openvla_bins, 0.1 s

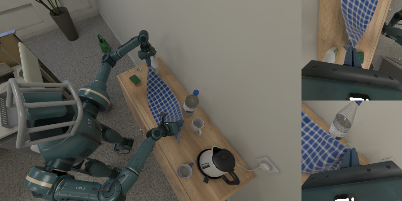R 177 123 851, 77 -24 59, 58 -11 -81, 2. L -13 -260 1061, 15 66 74, -88 43 -20, 2. Camera 1855, -3 -48 -88

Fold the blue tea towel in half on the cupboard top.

140 133 125 123 135 122 12 130 124 130 128 128 128 8
